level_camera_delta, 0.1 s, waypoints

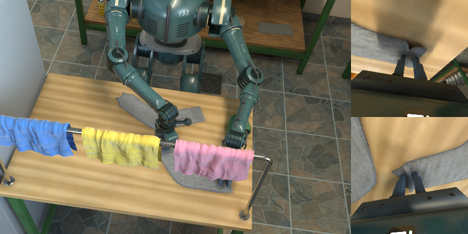R 57 1395 934, 0 100 0, 48 0 -88, 22. L 289 1393 766, -4 95 -32, 99 0 -13, 22. Base. Camera 2210, 6 79 61, 100 -7 0

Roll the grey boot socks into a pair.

R502504497499499500496 L496505501502499500495 B500500500
